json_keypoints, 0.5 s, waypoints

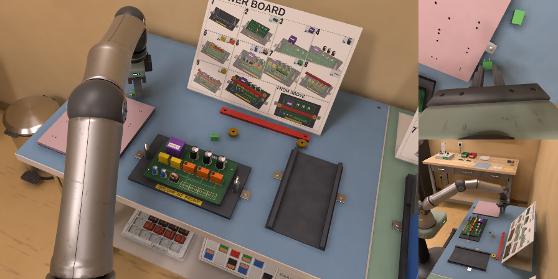R 667 273 18, 1 0 -100, 82 58 0, 19. Base. Camera -12 -209 760, 61 22 -76, 40 -91 6
{"arm": {"points": [665.9, 272.8, 138.3, 650.7, 261.5, 18.2, 682.5, 284.0, 18.4]}, "base": [0.0, 0.0, 0.000]}

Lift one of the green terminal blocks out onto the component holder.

{"arm": {"points": [594.4, 263.1, 158.3, 586.9, 256.2, 38.3, 602.0, 269.3, 38.3]}, "base": [-0.1, 0.1, 0.000]}
